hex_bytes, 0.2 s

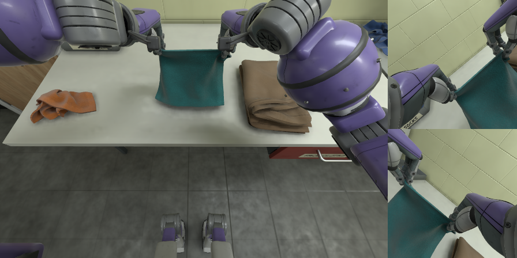R 82 264 382, -6 95 30, -19 -30 93, 0, tips 15 39 126, 22 52 126, 5 51 125, -13 47 122. L -95 262 384, 7 95 30, -20 31 -93, 0, tips 15 -45 124, 23 -53 126, 4 -42 123, -13 -47 122. Base. Head 0 62. Camera 1249, 0 88 47, 100 0 0

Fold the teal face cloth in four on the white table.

7CC89D9148847F781BFFF8008008008008008008008008008008008007CF76491A7857EB7E0FFF800800800800800800800800800800800800800800800800800
